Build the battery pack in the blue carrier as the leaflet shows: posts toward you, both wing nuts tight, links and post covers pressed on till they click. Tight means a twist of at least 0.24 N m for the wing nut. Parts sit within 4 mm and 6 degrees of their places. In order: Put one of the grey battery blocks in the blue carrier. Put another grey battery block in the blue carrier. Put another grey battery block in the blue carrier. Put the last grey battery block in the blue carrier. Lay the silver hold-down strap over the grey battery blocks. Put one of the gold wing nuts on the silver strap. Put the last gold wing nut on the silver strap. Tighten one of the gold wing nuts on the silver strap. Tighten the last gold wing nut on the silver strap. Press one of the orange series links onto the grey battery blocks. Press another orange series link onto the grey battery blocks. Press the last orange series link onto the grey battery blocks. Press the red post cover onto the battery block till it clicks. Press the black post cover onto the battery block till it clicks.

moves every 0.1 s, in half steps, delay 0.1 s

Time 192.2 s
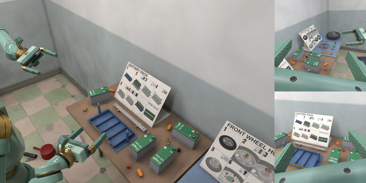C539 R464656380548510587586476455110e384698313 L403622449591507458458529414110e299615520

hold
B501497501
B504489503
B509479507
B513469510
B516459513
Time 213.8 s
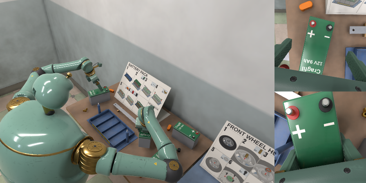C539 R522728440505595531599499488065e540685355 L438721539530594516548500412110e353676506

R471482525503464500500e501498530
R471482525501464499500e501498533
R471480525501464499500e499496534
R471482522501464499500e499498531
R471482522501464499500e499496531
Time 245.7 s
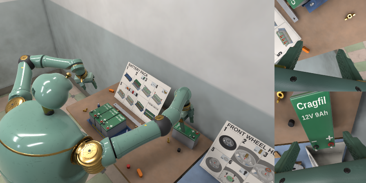C539 R585724445526594477567499574088e532667397 L430706513521594526402519509069e346652501

R501560496
R500566497
R500554500
R499530501
R499508499
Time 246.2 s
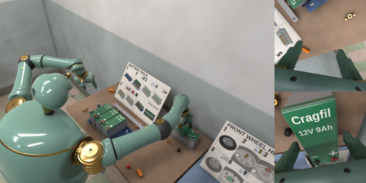C539 R585737445527594478567498574088e533673397 L430706513521594526402519509069e346652501

hold
R500498497500500500460
R500498500500500500460
R500498500500500500460
R499498499500500500490
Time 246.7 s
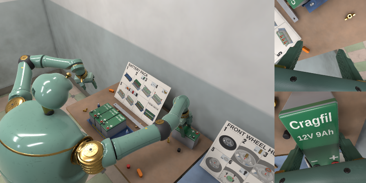C539 R586738445527594478567499574065e533674397 L430706513521594526402519509069e346652501

R499498499500500500490
R499492499500500500490
R499486499
R497476500
R497466500
R497452500
R496442501
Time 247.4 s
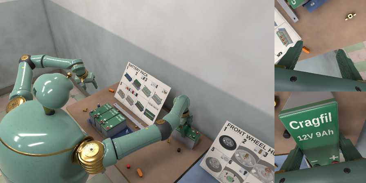C539 R586737445526594477567500574065e533673396 L430706513520595525402519509069e346652501

R494430503
R493438501
R494458503
R494478500500500497500
hold
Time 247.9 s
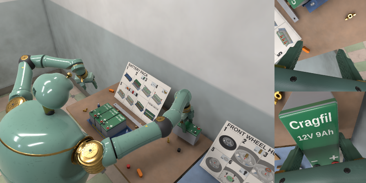C539 R586727445526594478567499574065e533668396 L430706513521594526402519509069e346652501

hold
hold
hold
hold
R492478497
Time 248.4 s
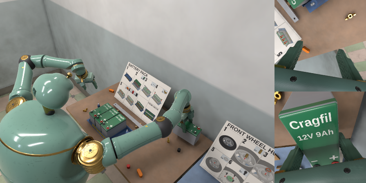C539 R586727445527594478567499574065e533668396 L430706513521594526402519509069e346652501

R490476498
hold
hold
hold
R479476498500508497500e504502496
R459468498500516497500e506496492
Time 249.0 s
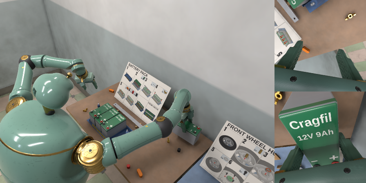C539 R585727445527594478567499574065e533667395 L430706513520594526402519509069e346652501

R441462499500520500500e503482489
R431458500500526500500e499472490
R418456501500532500500e497470494
R409454501501536499500e497470491
R405454500501536499500e497470494
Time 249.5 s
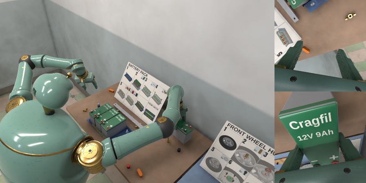C539 R571722445521594472582498557065e534665393 L430706513521594526402519509069e346652501

R405452500500538500500e494472500
R405452500499538501500e493478501
R404452501500538500500e493478504
R404452501500538500500e493480501
R402452499500536500500e494486503
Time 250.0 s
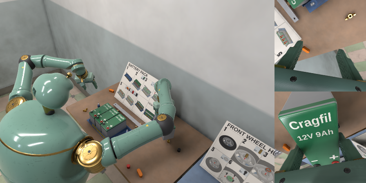C539 R547714446511594468597498525065e533660392 L430706513521594526402519509069e346652501

R404452501500536500500e493484504
R402452499499538501500e493490507
R402452499499538501500e493494510
R405452500499536501500e493494510
R407454498499536501500e493490507
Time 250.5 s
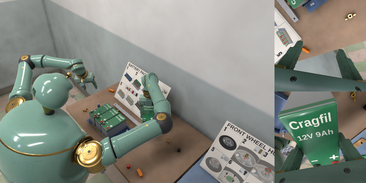C539 R522705447498595468599498489065e532659394 L430706513521594525402519509069e346652501

R407454498499538501500e491494514
R407456498497536500500e491504517
R411462497497536500500e491504517
R417472497499536501500e493506515
R425478497497536503500e496516513
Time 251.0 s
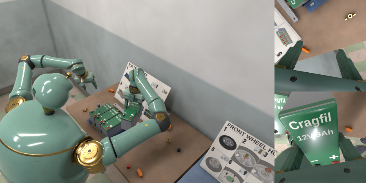C539 R499698448486595472589499454065e531662398 L430706513521594525402519509069e346652501

R438490496496536501500e495530515
R449504496497534500500e498538510
R465520495497528500500e503542500
R482528495496520501500e504540496
R493528496497512500500e504530493
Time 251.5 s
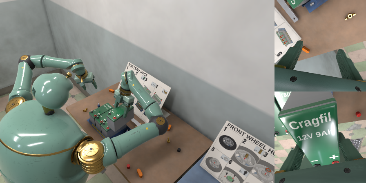C539 R484702449477595479569500427065e530673401 L430706513521594525402519509069e346652501

R497520497499504501500e504520493
R497504497e503506494
Re501496499
Re501492499
Re501492499
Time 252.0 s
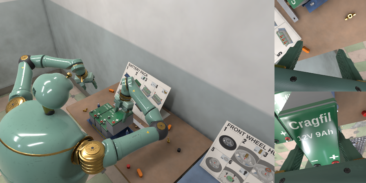C539 R483709448475595479565500424065e531679401 L430706513521594525402519509069e346652501

Re501492499
Re501492499
R499486499e501492496
R500488497e501494496
Re503494497
Re501492499
Re501492499
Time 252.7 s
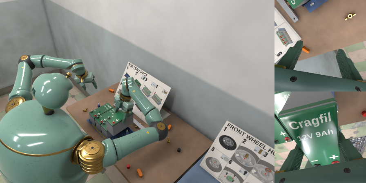C539 R483710448475595479565500424065e531679400 L430706513521594526402519509069e346652501

Re501492499
Re501492499
Re501492499
R497490500499502501500e503498497
R497502500499502504500e501508499
R499518499499502504500e503518494
R501532499e502522493
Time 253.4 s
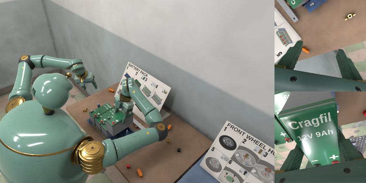C539 R483712448474594479564501423065e531681400 L430706513521594526402519509069e346652501

R500544497e500526492
R499548499e499528493
R499540499e499524493
R500526500e499516496
R500508500e500504497
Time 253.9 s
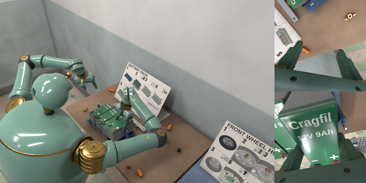C539 R483727448473594478564501423065e531690398 L430706513521594525402519509069e346652501

Re501496499 L497498497
R499484499
hold
hold
R499484499499500501506
hold
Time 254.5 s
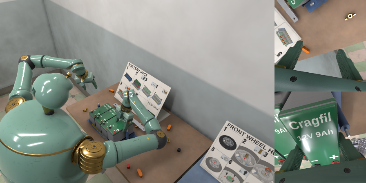C539 R484731448473594478564500423065e530692398 L430706513521594525402519509069e346652501

hold
R499500499501500499500
R501498499500500500500
hold
hold
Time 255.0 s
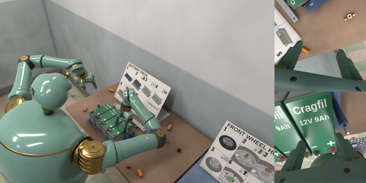C539 R483730448473594478564500424061e530691398 L430706513521594526402519509069e346652501

hold
hold
R499478499 L531506489492492497479
R503458497501500499481 L565514479485482495500
R523456498510494496500 L585520471479478495500
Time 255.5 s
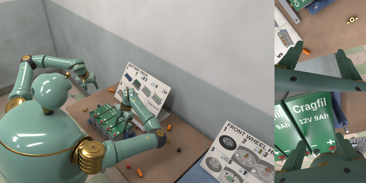C539 R483727448473594478564500423060e530690398 L434707512521595522402521504052e348653502

R548468495517488495500 L595522467475476494500
R575484494521484491500 L600524465475474494500
R596498493524482488500 L601524467475472494500
R606506492526480486500 L601524467473472495500
R609512492523482486500 L598526467475472497500
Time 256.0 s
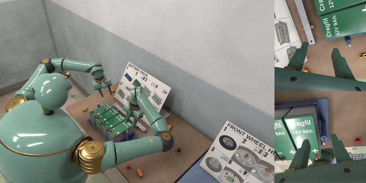C539 R505722447484599494575508435042e538682384 L463715503521598503406521473048e379660503

R608516494522482485500 L597528468476472498500
R608518494522482485500 L593530469475474499500
R608518494522482485500 L587536472475474499500
R606518492522484485500 L578542475475472499500
R605520494520484483500 L565552479476472501500
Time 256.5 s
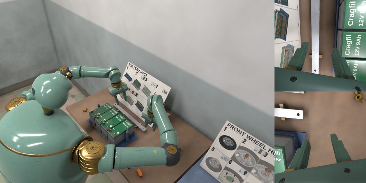C539 R532727444496599510586508449042e540681370 L485723495521597486415512449048e399668497

R605524494522482482500 L550560483477474502500
R601534495522482479500 L528564492484482501500
R588542496520484481500 L511560497492490500500
R554550498514488486500 L500538500496496499500
R521552499509494492500
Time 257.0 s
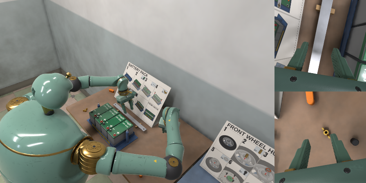C539 R558736442510596527593501464042e540684357 L494739492523594475425500434048e411680488

R503534500504498496500
R500512500 L500498500
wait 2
R497498500
hold
R499498501 L499498501
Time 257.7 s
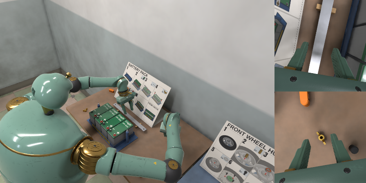C539 R559742442512595530594499466042e540687355 L494740493523594475425501434048e411681488

L500500503
hold
hold
hold
L499526499
L499552499
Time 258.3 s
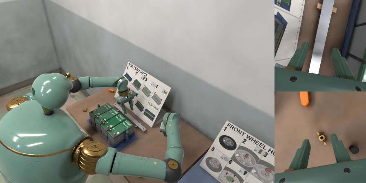C539 R559742443512595530594499466042e540687356 L494740493523594475425501434048e411683488

R499500501 L500556500
L500544500
L499524499
L499508499500498500500
hold
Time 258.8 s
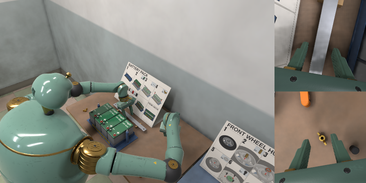C539 R559742443512595530594499466042e540688356 L494752493523594475425501434048e413688486

L500498500500500500460
L500498500500500500460
L500498500500500500460
L499498499500500500490
L499494499500500500490
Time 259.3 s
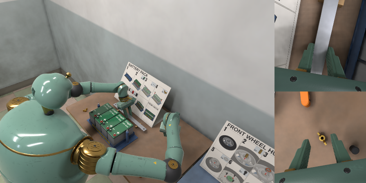C539 R559742443512595530594499466042e540687356 L494752493523594475425500434025e413688486

L499478499500500500490
L499458499
L499450499
L500450500
L499468499
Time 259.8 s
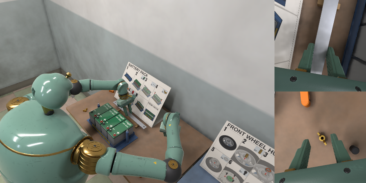C539 R559742443512595530594499466042e540687356 L494745493523594475425501434026e412684487

hold
hold
hold
L497464497
L490430493
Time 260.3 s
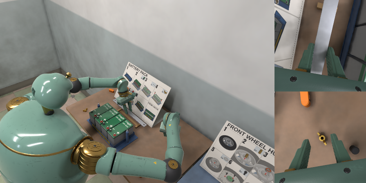C539 R559742443512595530594499466042e540688356 L494741493523594474425500434026e411682488

L474414478
L458420462
L443436449
L430456439
L424476432
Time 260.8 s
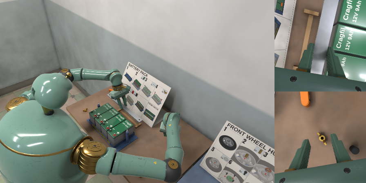C539 R559742443512595530594499466042e540688356 L482721482524594475425501433026e396670498

L425490433
L439508445
L457518461
L476516478
hold
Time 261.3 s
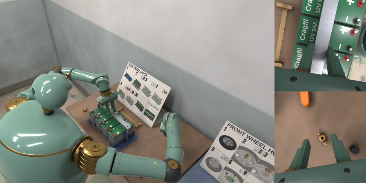C539 R559742443512595530594499466042e540688356 L469722470523594475425501434026e386671502

hold
hold
hold
R500526500 L499504499
R501554499500502500500 L499512499e500514500
R500558500 L500514500e500516500
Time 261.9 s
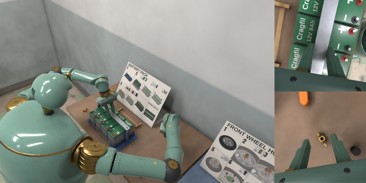C539 R559746443512595530594499466042e540688356 L468724470523594474425500434026e385672503

R500544500 L500512500
R499522499 L499512499
R499506499 L499512499
hold
hold
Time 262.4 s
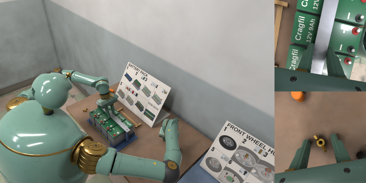C539 R560754443512595529594499465042e539692357 L468727470523594474425500434026e385675503

R499498499500500500460
R499498499500500500460
R499498499500500500462
hold
R500496500
R500480500
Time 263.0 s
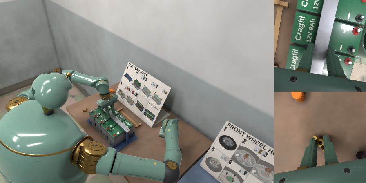C539 R560754443512595529594499465014e539692357 L468727470523594474425500434026e385675503

R499460499
R499450499
R499452499
R499472499
hold
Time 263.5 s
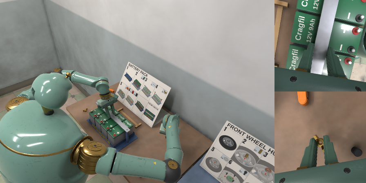C539 R560745443512595530594499465014e540689356 L468727470523594474425500434026e385675503

R500498500
hold
hold
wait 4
R501498499 L497510500
L497520500
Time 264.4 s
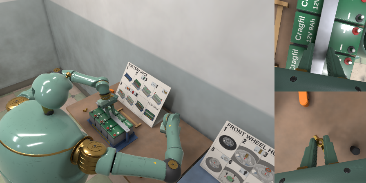C539 R560744443512595529594499465014e540688356 L468727470523594474425500434026e385675503

L499514499
hold
hold
R499500499 L499500499500500500515
hold
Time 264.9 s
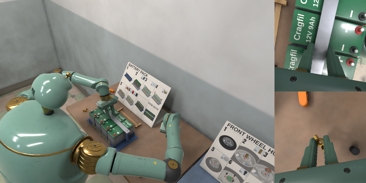C539 R560743443512595529594499465014e540688356 L468730470523594474425500434026e385677503

hold
hold
R483490494 L500490500
R458476482 L500468500
R434462475 L494454503501494501500
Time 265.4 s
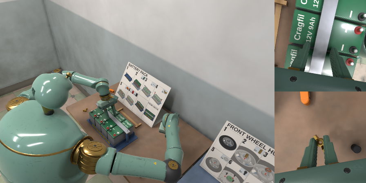C539 R557742442512595530594499465014e540688355 L468729470523594474425500434041e385676503

R419456473 L484456510503484503505
R410454476 L468468522501476504500
R407456481 L451478533503470506500
R404458487 L437484544503466506497
R403458494499502501500 L430490548503464506500
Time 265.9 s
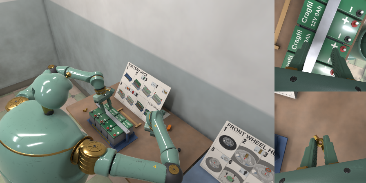C539 R534731437513595530594499465014e539684349 L460720476524595481440499420046e378670504

R401462504 L428496552501464504500
R402464511 L427498554501464504500
R402468516 L424500554501464504500
R403474518 L424500554503464503500
R413486517 L425502552501464501500
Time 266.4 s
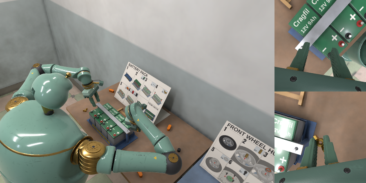C539 R508722439512595530593499464014e541683362 L440719490526596491471499404043e356669506

R430500514500500500500 L430506551501464501500
R455506508 L434512547501464501500
R480504502 L441520543503464500500
L447528537501464499500
L454536533501464499500
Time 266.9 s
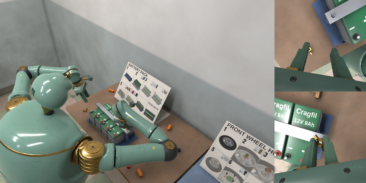C539 R495722442512595530593499464014e539684377 L422722504528596502505500400043e336671502

L464548526503464497500
L476560518501464496500
L486566511501470496500
L493564504500482497500
L497548500501492499500
